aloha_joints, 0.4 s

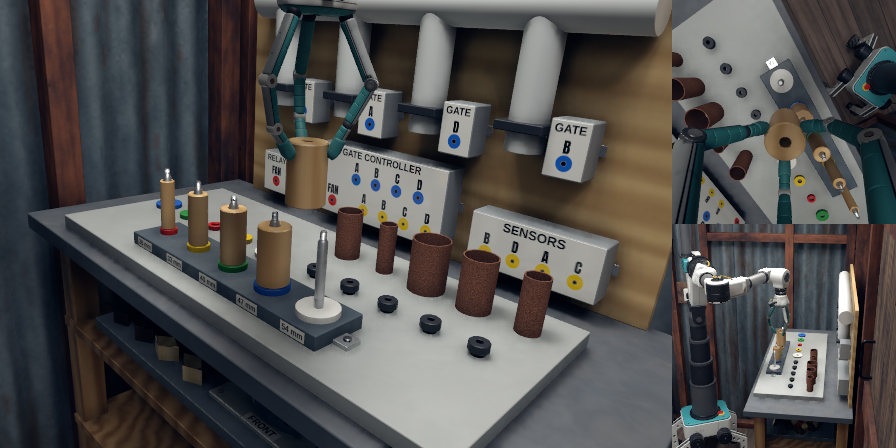R joints 67 95 -66 134 92 -89 -53, 364 -447 1077, 1 0 -100, -5 100 0, 43, tips 0 -27 199, 25 14 199, -24 15 199. Torso joints 469. Base. Camera -221 -640 1196, 91 24 -32, 28 -96 7
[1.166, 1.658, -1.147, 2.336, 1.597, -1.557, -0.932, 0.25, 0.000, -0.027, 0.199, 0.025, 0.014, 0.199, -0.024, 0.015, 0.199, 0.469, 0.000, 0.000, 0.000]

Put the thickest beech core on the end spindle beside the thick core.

[1.203, 1.824, -1.223, 2.372, 1.618, -1.499, -1.055, 0.16, 0.000, -0.016, 0.196, 0.010, 0.007, 0.195, -0.010, 0.007, 0.195, 0.469, 0.000, 0.000, 0.000]
